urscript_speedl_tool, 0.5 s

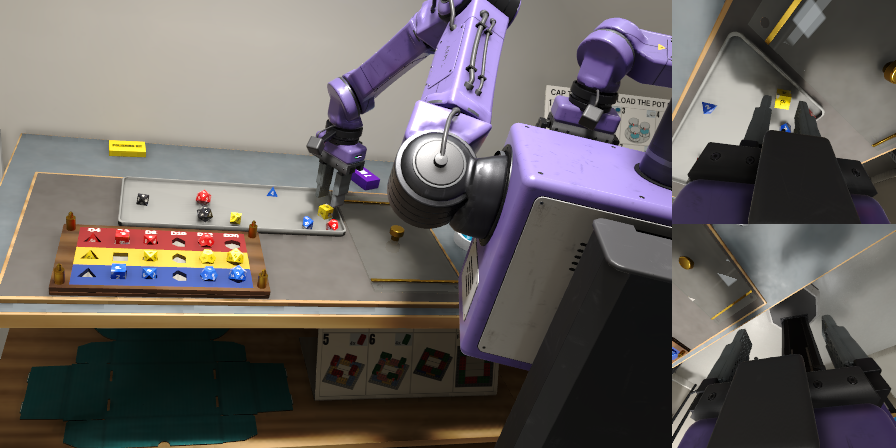R 448 405 962, 0 100 0, 99 0 -15, 94. L 103 606 1144, 0 100 0, 70 0 -72, 33. Base. Camera 1519, 10 50 86, 98 -19 0

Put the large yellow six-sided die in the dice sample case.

speedl(in_tool([0.000, 0.000, 0.000, 0.00, 0.00, 0.00]), a=5) # right
rq_move(0) # right
speedl(in_tool([0.000, 0.000, 0.038, 0.00, 0.00, 0.00]), a=5) # left
rq_move(166) # left
set_base([0.000, 0.000, 0.000])
